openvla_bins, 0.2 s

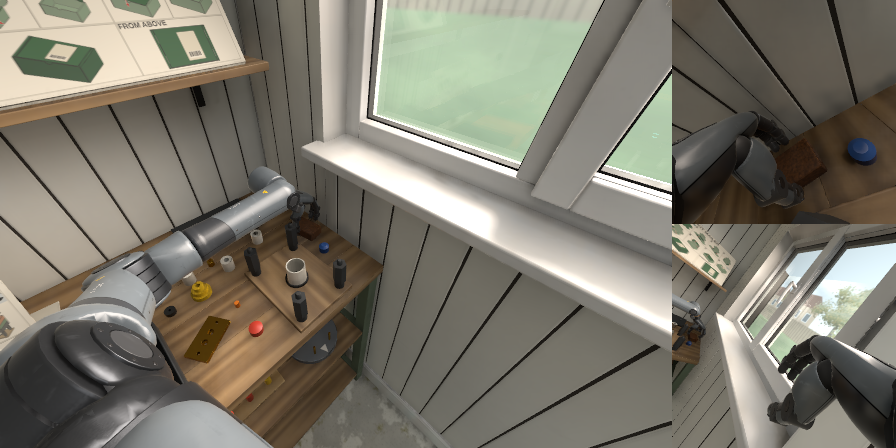R 538 150 91, -10 24 97, -13 -97 22, 44, tips 16 16 123, 26 76 124, 6 77 125, -13 40 66. L -96 -6 866, 1 75 67, -57 55 -61, 61, tips 17 -8 124, 27 -86 125, 6 -86 125, -13 -40 66. Base. Head 30 42. Camera 617, 0 -74 -67

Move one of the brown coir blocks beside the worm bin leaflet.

128 128 128 128 128 128 117 128 128 128 128 128 128 128 128 128 128 128 128 127 135 135 128 128 128 142 128 126 128 128 130 128 128 131 128 128 128 128 128 128 128 128 128
